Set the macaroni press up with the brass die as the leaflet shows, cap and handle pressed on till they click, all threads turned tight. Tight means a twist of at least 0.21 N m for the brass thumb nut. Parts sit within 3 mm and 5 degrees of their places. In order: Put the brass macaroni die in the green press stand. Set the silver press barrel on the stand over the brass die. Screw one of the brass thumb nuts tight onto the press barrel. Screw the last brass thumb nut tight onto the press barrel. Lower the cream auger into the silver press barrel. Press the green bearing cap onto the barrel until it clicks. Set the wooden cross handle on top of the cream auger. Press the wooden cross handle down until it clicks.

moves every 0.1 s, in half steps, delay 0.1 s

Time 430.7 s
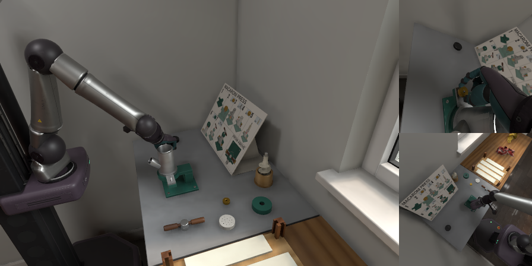C530 R455651462500600500535500594002t501534624i528559625m506545569r490541562l478540556e386537431

Rt516511497i493489495
Ri493488495
Rt517513496
Rt516513496i495486495
hold
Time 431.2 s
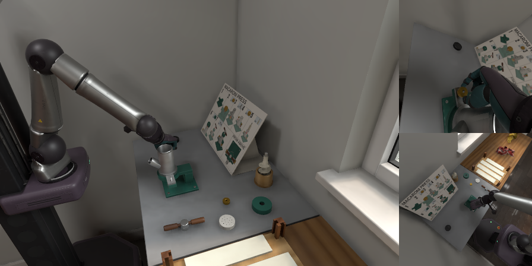C530 R456651462500600500535500594006t503532623i520563626m506545569r490541562l478540556e387537431

Rt511497501i495502500
Rt511495501i497504500
Rt510493501i498506500
Rt502496500i502503499
Rt493499500i508500499
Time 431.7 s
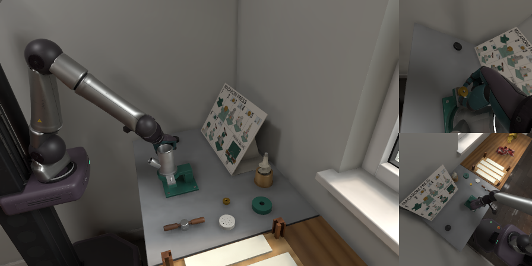C530 R455651462500600500535500594016t514525624i515569626m506545569r490541562l478540556e386537431

Rt487504500i513496500
Rt486508500i514493500
Rt492509500i508492500
Rt501511500i500490499
Rt509514499i493487497
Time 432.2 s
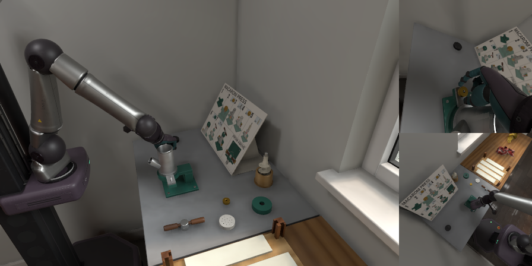C530 R455651462500600500535500594003t499534625i530560625m506545569r490541562l478540556e386537431

Rt512514498i492486495
Rt513509499i494489496
Rt514509499i495490496
Rt514509498i494490495
Rt515510497
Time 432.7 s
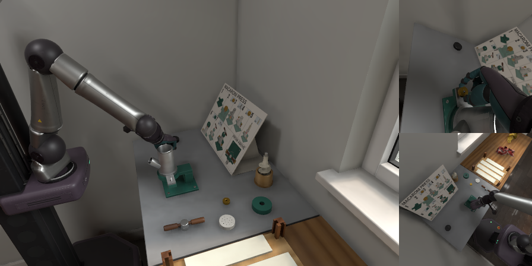C530 R455651462500600500535500594002t501535624i527560625m506545569r490541562l478540556e386537431

Ri493489495
Rt517511497
Rt517512497i494488496
Rt518513496i495488495
Ri496487496
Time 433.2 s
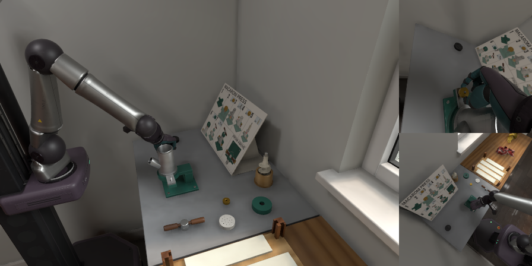C530 R455651463500600500534500594007t502532623i520562625m506545569r490541562l478540556e387537431

Rt513511498i497490497
Rt513502500i498500499
Rt512495501i497507500
Rt510494501
hold
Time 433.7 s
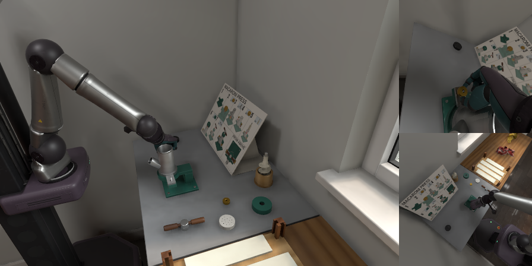C530 R455651462500600500535500594015t513526624i515568625m506545569r490541562l478540556e387537431

hold
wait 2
Rm500500502r500500501
Rm500499504r500500502l500500502
hold
R498498500499496496500t500498500i500501500m500499504r499500502
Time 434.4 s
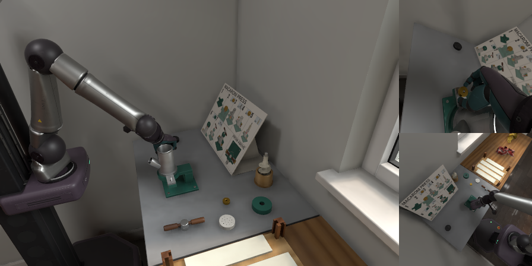C530 R455651462500600500535500594017t515524624i515570625m507544572r490541564l478540557e386537431

R496500499496488483500m500500502l500500501
R494500501493480471500r500499501
R492502500489476462500r500499501
R490502500489476462500l501499501
Rr500500501
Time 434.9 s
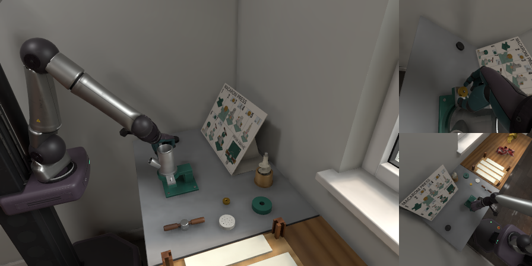C530 R455651462515599497526499597019t515523624i515571625m507544574r490540565l478540558e384536431

hold
R498498500499496496500
Rt500505500i500494500
hold
Rt500505500i500494500
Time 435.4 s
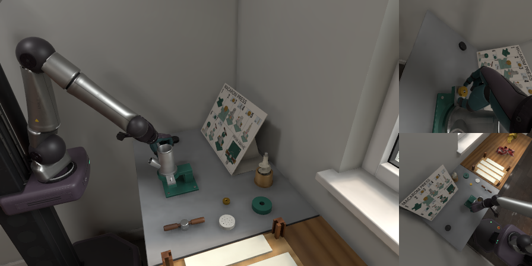C530 R455651462524597495520500598014t515526624i515567626m507544574r490540566l479539559e381535430

Rt500504500i500499500
Rt501503499i501495499
R499500498t502515496i503483495m500500498r500500498l500500498
Rt503526491i505473489m500500497r500500497
Rt503529489i505469487m500500497l501500497
R496500499500506500500t502529488i504469486m500500497r500500497
R494500501500520500500m500500497r500500497l501501498
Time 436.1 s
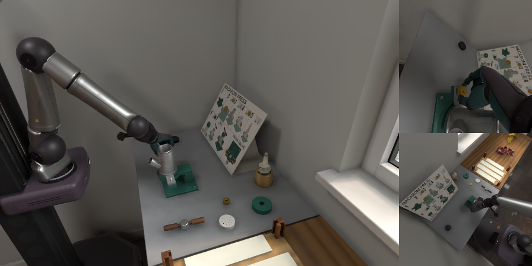C530 R456651462524597495520500598010t517529624i518565626m507544571r490540563l479539557e382535430

R496498501500534500500t502528489m500500497l501501498
R498498500500544500500m500500497r500500497l500500498
R500498500500548500500i506470487m500500497l500500498
R500498498500550498500
R500498498500550498500t507529488m500500497r500501497l500501498
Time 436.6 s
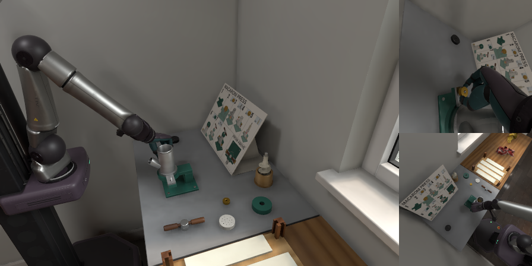C530 R455651463521597490543500590009t511529624i515563625m507544567r490540559l479540554e378534432

R500498498500548498500
R500498498500540500500t510529489i505472488m500501497l500501498
hold
R499496496498514500500t513530488r499501499l500501499
hold
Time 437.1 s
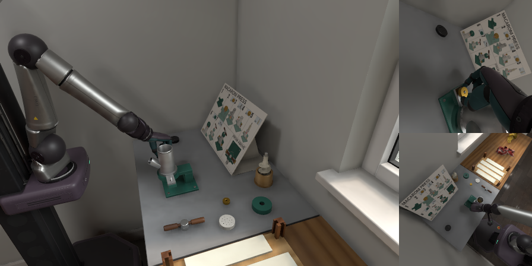C530 R455651463518597485565499576009t509529624i518563625m507545563r490541557l478541551e375533434

hold
Rt513530488r500502499
hold
R497498497500506500500t514530488
R499500498500522500500
R499498498500530500500t515530488
